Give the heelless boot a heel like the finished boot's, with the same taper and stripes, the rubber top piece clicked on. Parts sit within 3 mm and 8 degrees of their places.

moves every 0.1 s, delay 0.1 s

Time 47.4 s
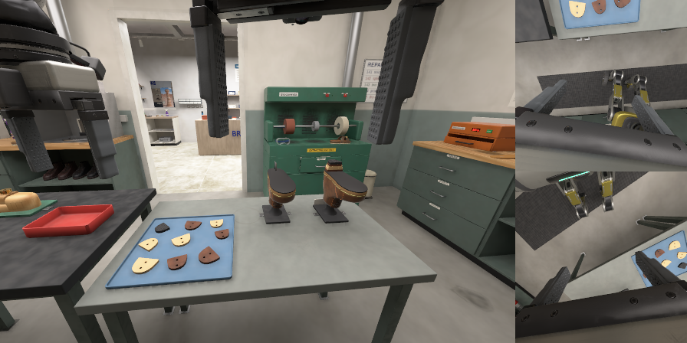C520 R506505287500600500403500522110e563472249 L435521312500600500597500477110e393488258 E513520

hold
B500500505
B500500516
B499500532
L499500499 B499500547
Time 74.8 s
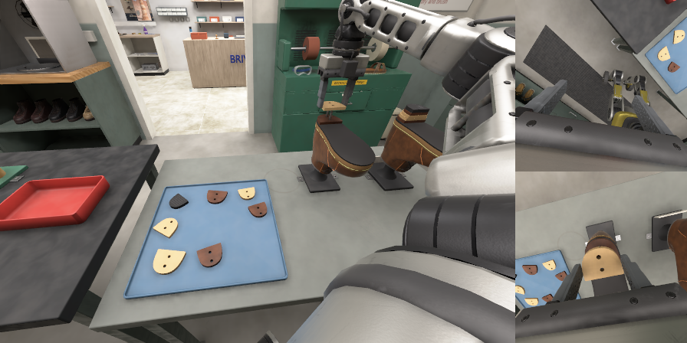C540 R555551389500600500599500512064e583513325 L393514235500600500579500561110e408481168 E462540

R500508500
R500510500
R500512500
R500513500
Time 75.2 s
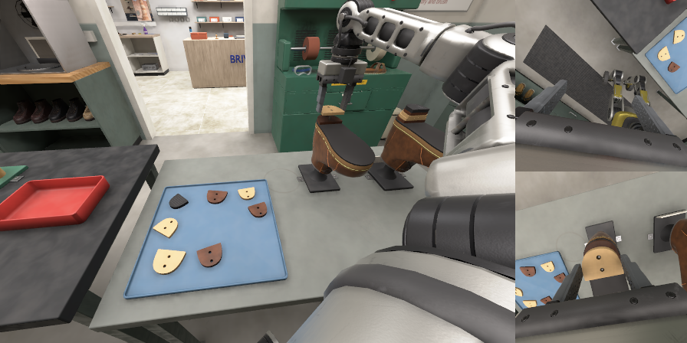C540 R555556389500600500599500512064e584515325 L393514235500600500579500561110e408481168 E462540

R500512500
R500509500
R499505500
hold
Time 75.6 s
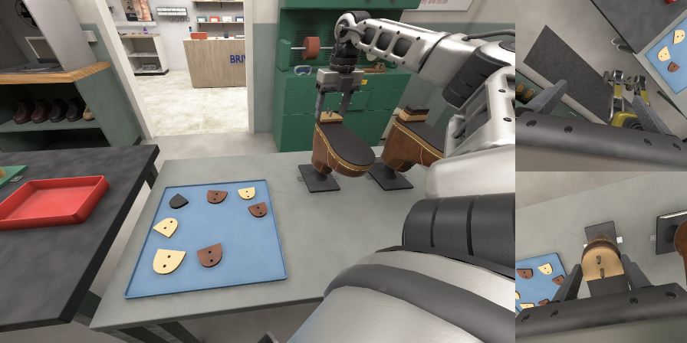C540 R555559389500600500599500512064e585517325 L393514235500600500579500561110e408481168 E462540

hold
R500500500500500500516
hold
hold
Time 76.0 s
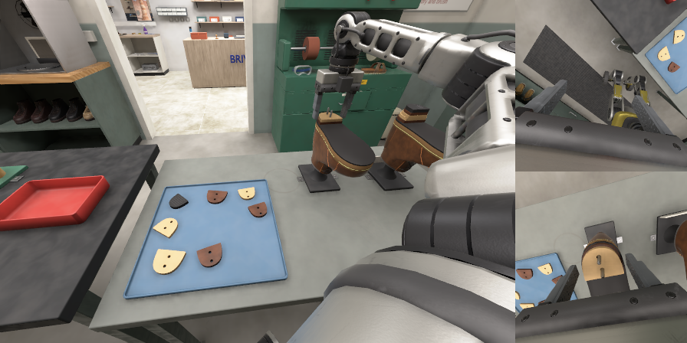C540 R555559389500600500599500512080e585517325 L393514235500600500579500561110e408481168 E462540

R500500500
R500497500
R500491500
R496483498
R488475494
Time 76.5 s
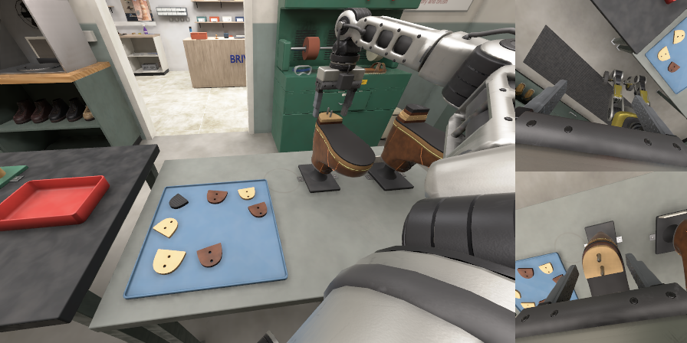C540 R555557389500600500599500512080e585516325 L393514235500600500579500561110e408481168 E462540

R476478488500498500486
R462489480500494500500
R453501476499491500500e494492501
R451510475499490500500
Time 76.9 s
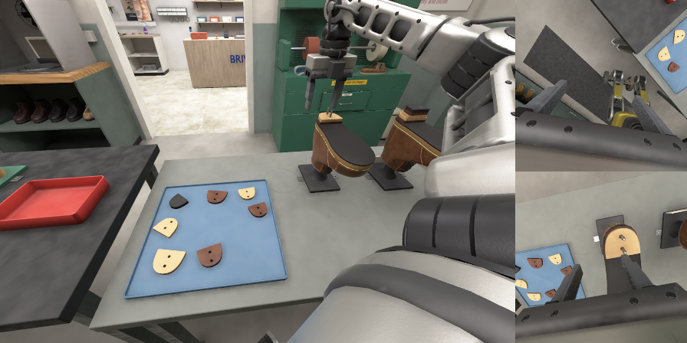C540 R540550381500600500598500519066e582512325 L393514235500600500579500561110e408481168 E462540

R451514475500489500500
R452517475500489500500
R452519476500489501500
R453521476499490501500
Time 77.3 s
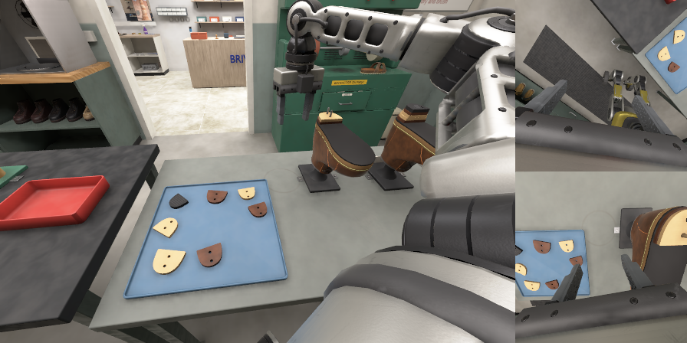C540 R521556372501600500594499533066e578511327 L393514235500600500579500561110e408481168 E462540

R454521476499490501500e477492509
R454522477500489501500
R454522477500489500500
R454523476500489500500
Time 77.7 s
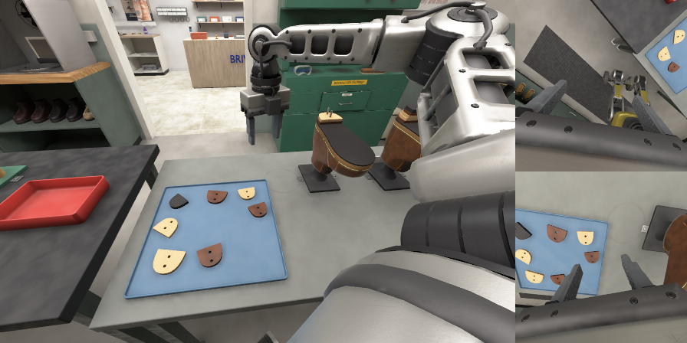C540 R502566362500600500588500548066e569508331 L393514235500600500579500561110e408481168 E462540

R454523477500490501500
R455524477500490501500
R455524477500490500500e458500506
R455525477500489500500e456502504
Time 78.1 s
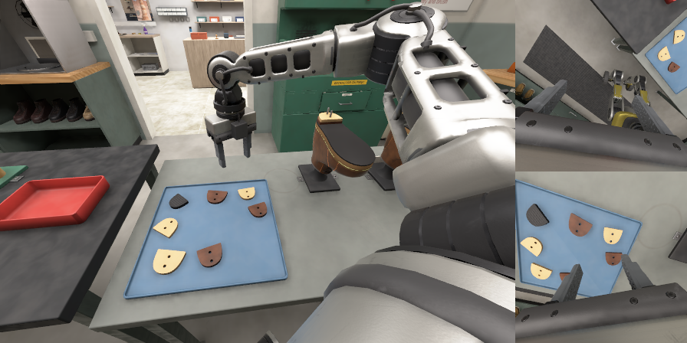C540 R482576352500600500580500560066e553508336 L393514235500600500579500561110e408481168 E462540

R455525478500489501500e456506503
R455525478500489501500
R456526478500490501500
R456527477500490500500
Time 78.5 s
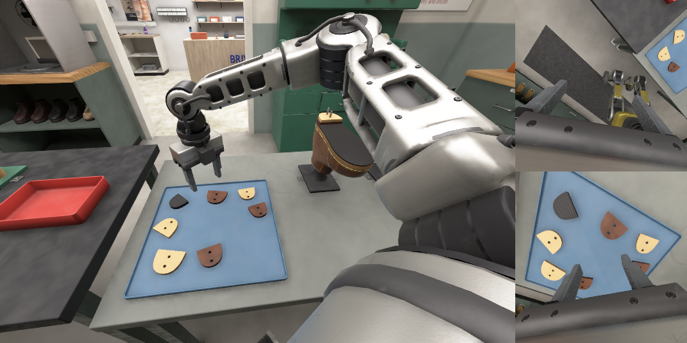C540 R460588341500600500568500574066e529512337 L393514235500600500579500561110e408481168 E462540

R457528478500489500500
R457529478500489501500
R461529481500490501500
R468528484500490501500
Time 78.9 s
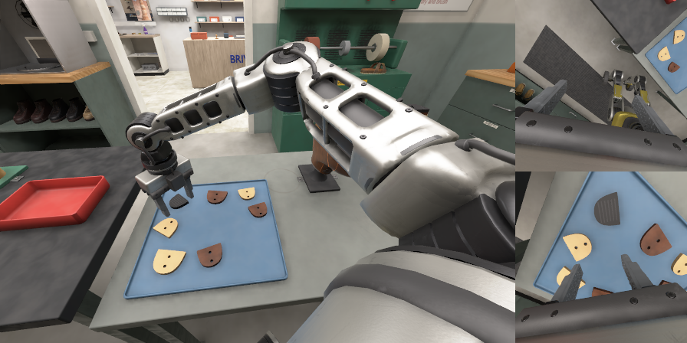C540 R442601332500600500555500583066e510521333 L393514235500600500579500561110e408481168 E462540

R477524488500491501500
R487518493501493500500
R494511498501496500500
hold
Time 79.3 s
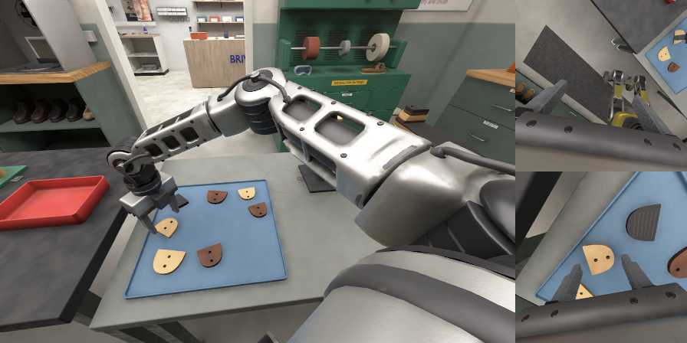C540 R435608328500600500546500589066e503527329 L393514235500600500579500561110e408481168 E462540

hold
hold
hold
R501509499
R501517499
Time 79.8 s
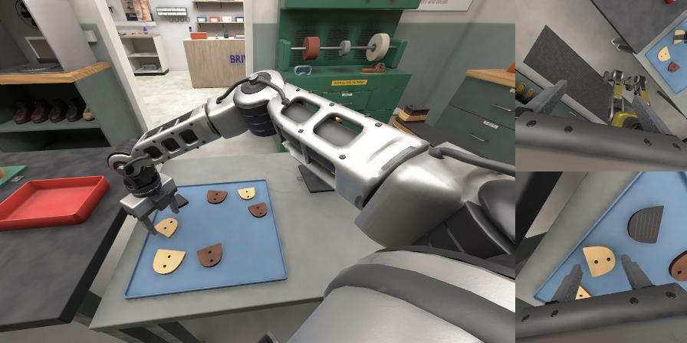C540 R435609329500600500546500589066e502527329 L393514235500600500579500561110e408481168 E462540

R501515499
R500507500
hold
hold
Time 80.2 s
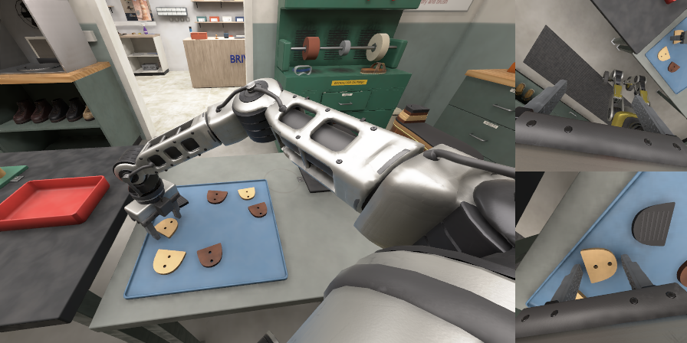C540 R435614328500600500546500589066e502530329 L393514235500600500579500561110e408481168 E462540

R500500500499500500480
hold
R500501500500500500500
R500501500
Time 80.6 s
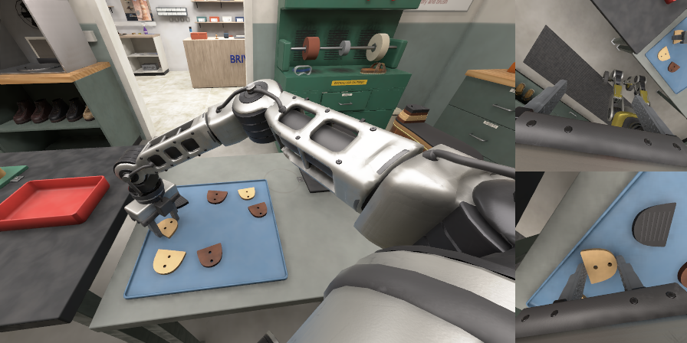C540 R435614328500600500546500589050e502531329 L393514235500600500579500561110e408481168 E462540

hold
R500501500500500500495
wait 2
R505492503500500500490
R511483506
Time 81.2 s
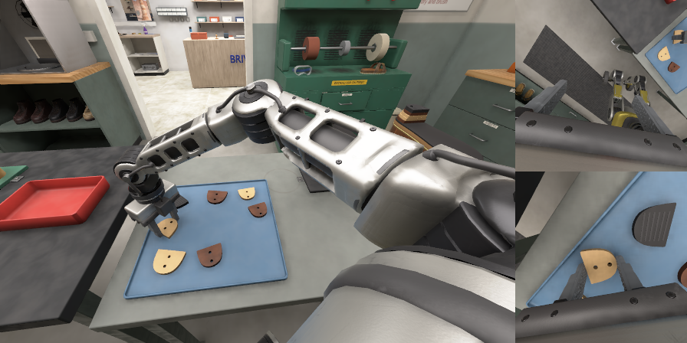C540 R436613329500600499546500589049e503530329 L393514235500600500579500561110e408481168 E462540

R520474511500498500500e521477510
R529470515500495500500
R535468518500494500500
R538468520500494500500
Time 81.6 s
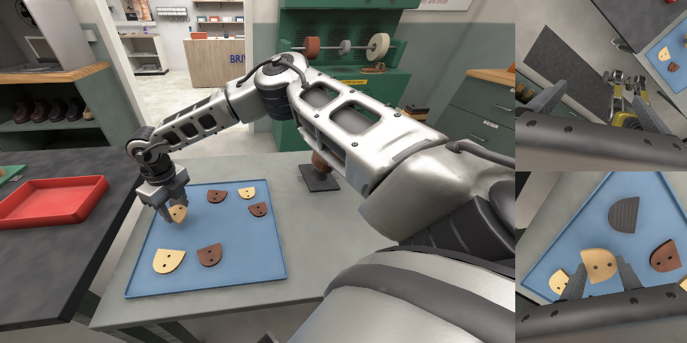C540 R447601335499600500541500591049e515520335 L393514235500600500579500561110e408481168 E462540

R540469521500494500500
R540470521500494499500
R540471521500494499500
R541472521500494499500
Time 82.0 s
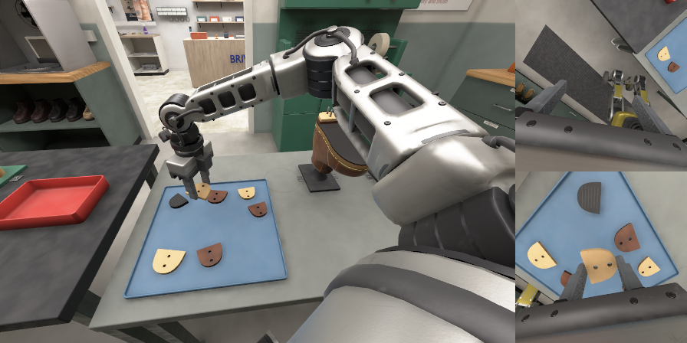C540 R462589342500600500533500594049e529514337 L393514235500600500579500561110e408481168 E462540

R541472521499494500500
R541473521499494500500
R542474522500494499500e538494495
R542474522500495499500e537494493
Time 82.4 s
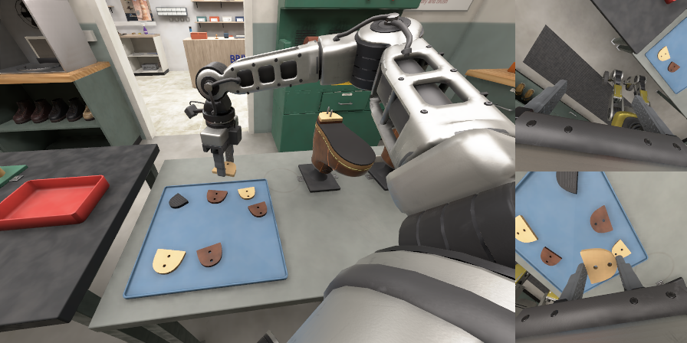C540 R483576353500600500524500597049e552510337 L393514235500600500579500561110e408481168 E462540

R542475522500495500500e535497492
R542476522500494500500
R543476522500494499500
R543476523500494499500
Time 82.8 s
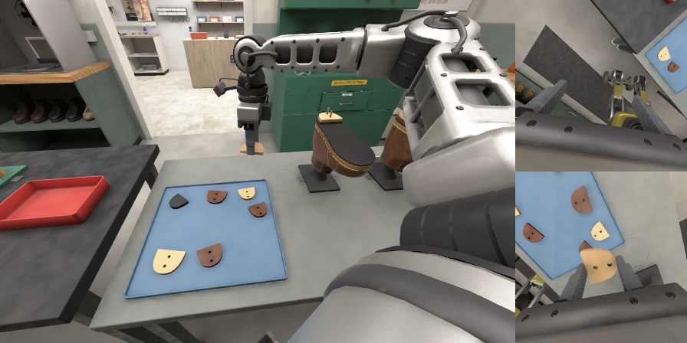C540 R499567361499600499516501599049e564510334 L393514235500600500579500561110e408481168 E462540

R543477523500494500500
R544479523500494500500
R544480523501494499500
R544480523501494499500
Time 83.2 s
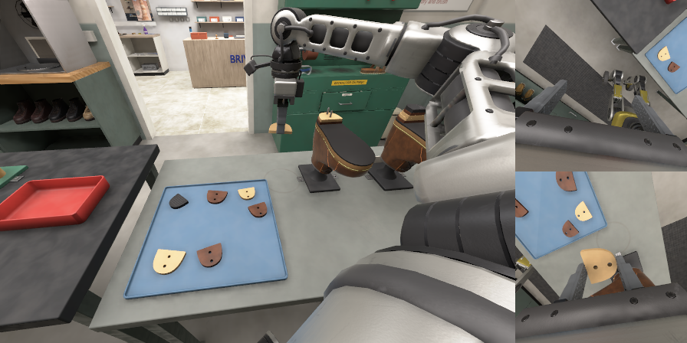C540 R517557371499600499507501600049e575513330 L393514235500600500579500561110e408481168 E462540

R545481523500494499500e512500493
R546483524500494500500e509498494
R546487524500494500500
R546490524500494499500
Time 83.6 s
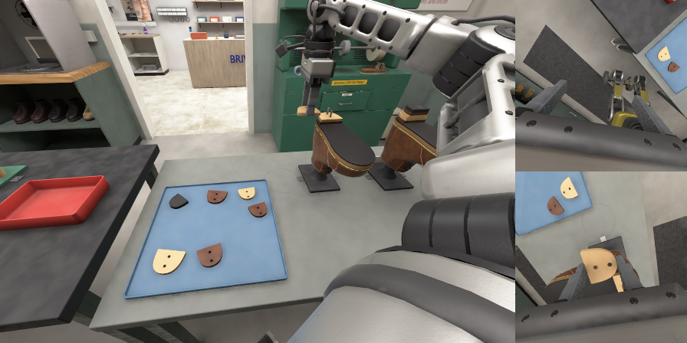C540 R537549381499600500499500600049e581513327 L393514235500600500579500561110e408481168 E462540

R540496522500494499500
R533501518501494499500
R521505512501495500500
R511507506
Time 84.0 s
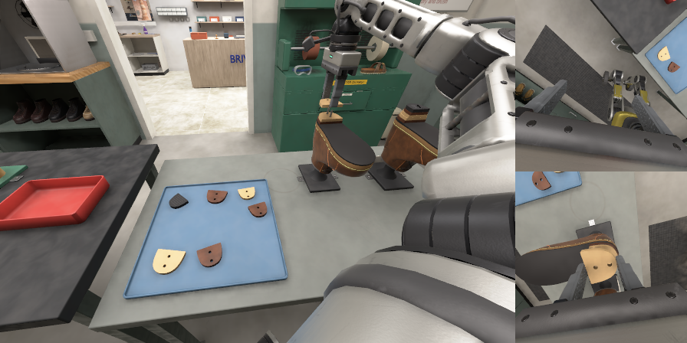C540 R553548389500600500490500600049e582514326 L393514235500600500579500561110e408481168 E462540

R504505502500499499500
hold
R500500500
hold
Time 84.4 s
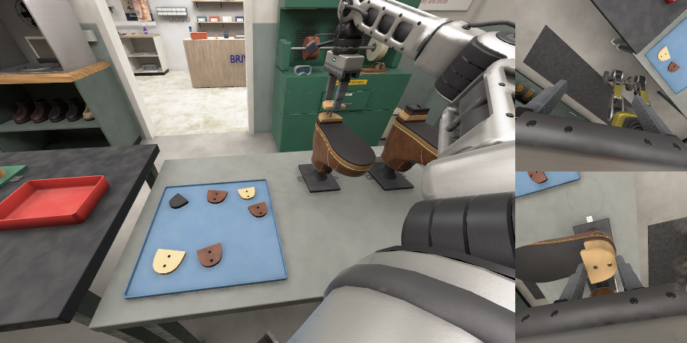C540 R555550390500600500488500599049e582515326 L393514235500600500579500561110e408481168 E462540

hold
R499503500
R499507500
R500509500500500501500
R500509500
R500511500
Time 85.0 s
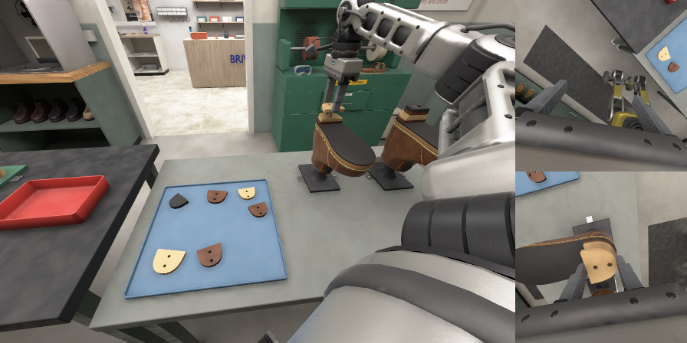C540 R555552390500600500488500599049e583516326 L393514235500600500579500561110e408481168 E462540

R500513500
R500510500
R500505500
R500502500
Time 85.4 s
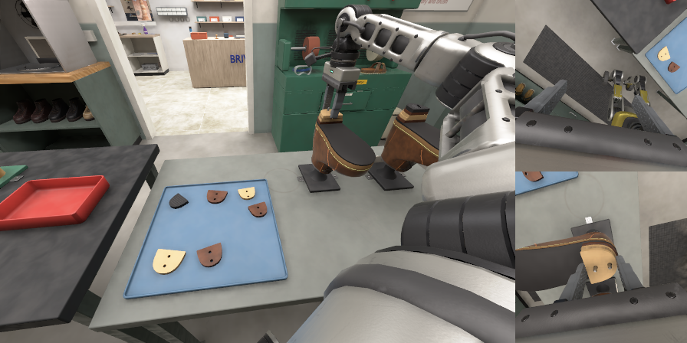C540 R555557390500600500488500599049e584518326 L393514235500600500579500561110e408481168 E462540

hold
hold
R500501500500500500516
hold
hold
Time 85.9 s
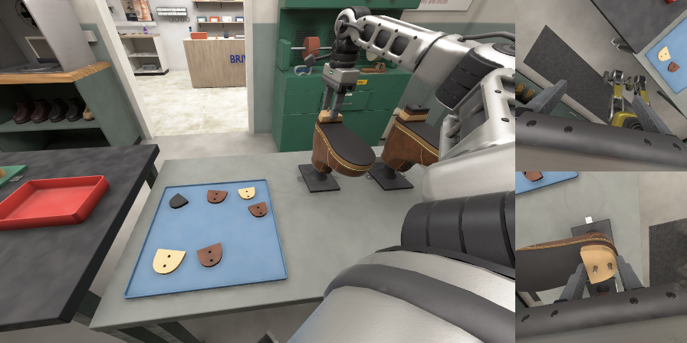C540 R555557390500600500488500599051e584518326 L393514235500600500579500561110e408481168 E462540

hold
R500496500
R500490500
R497481498
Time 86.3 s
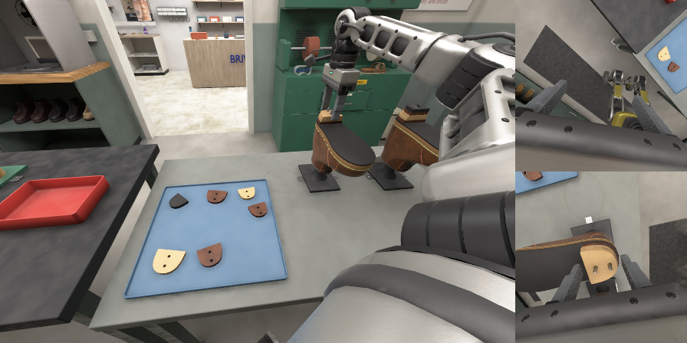C540 R555556390500600500488500599065e584517326 L393514235500600500579500561110e408481168 E462540

R494473495
R484478486500499500500
R471495475500498500500e506498495
R464513469500497500500
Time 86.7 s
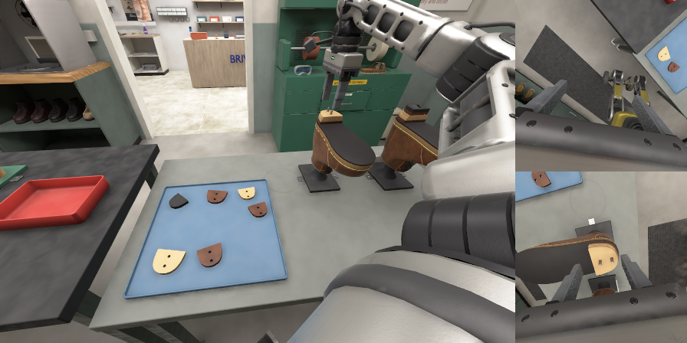C540 R551548387500600500488500599065e583515326 L393514235500600500579500561110e408481168 E462540

R463525468500496500500
R465532469500496500500
R466535470499496500500
R467536470499496501500
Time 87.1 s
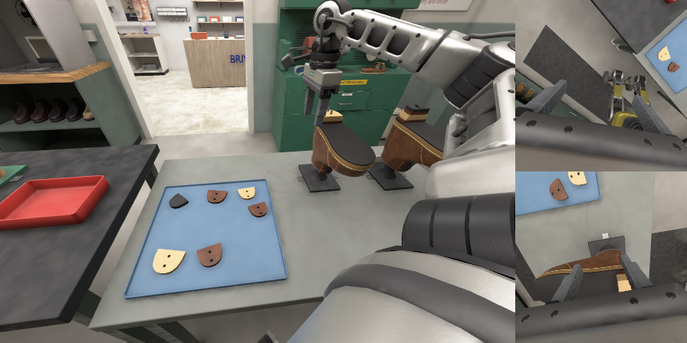C540 R535558372501600501482500598065e586519324 L393514235500600500579500561110e408481168 E462540

R467537471499496501500
R468538472500496501500e494502505
R469539473500496500500e490498507
R470540474500496500500
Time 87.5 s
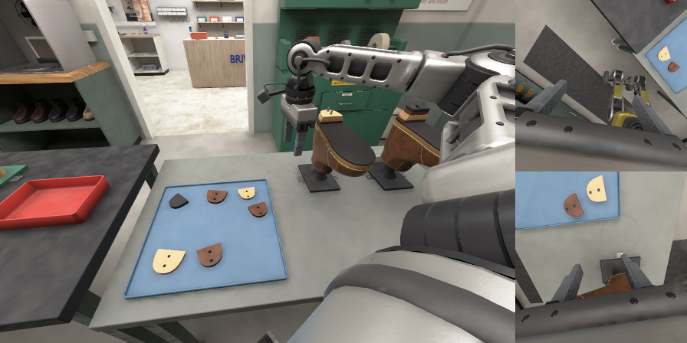C540 R522572362500600500477500597065e585520326 L393514235500600500579500561110e408481168 E462540

R470541474500496501500
R471541475500496501500
R473542476499495501500
R475540478499495500500e477509513
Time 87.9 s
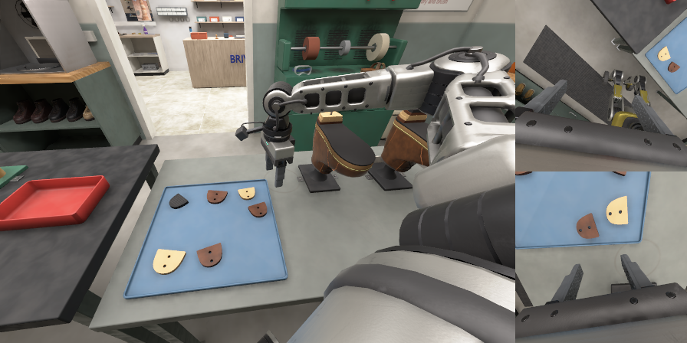C540 R509590350500600500471500596065e577520331 L393514235500600500579500561110e408481168 E462540

R479537482500496500500
R485529488500497501500
R492521493500498501500
R497512497
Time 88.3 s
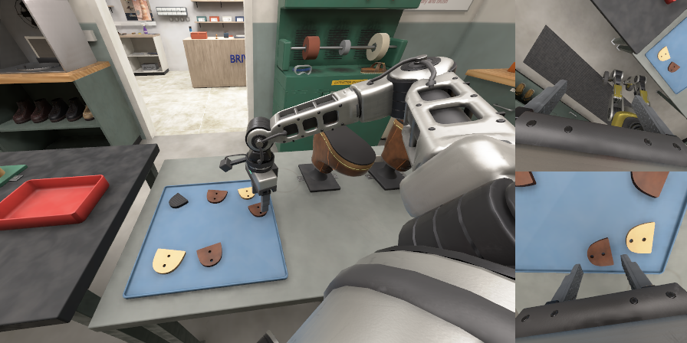C540 R501605343500600499465501594065e567524336 L393514235500600500579500561110e408481168 E462540

R499505499
hold
hold
R501503501
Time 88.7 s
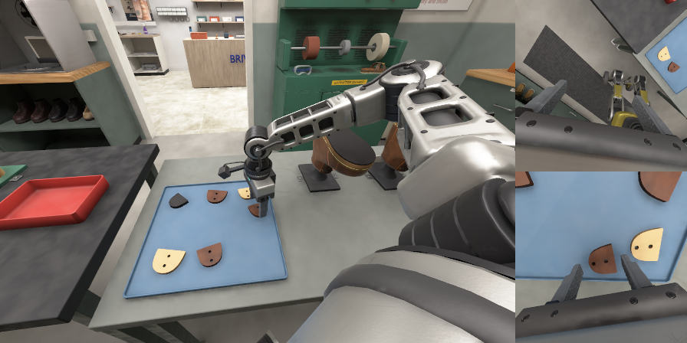C540 R500608342500600500464500593065e566525336 L393514235500600500579500561110e408481168 E462540

R502507501
R502511501
R501511501
R500509500
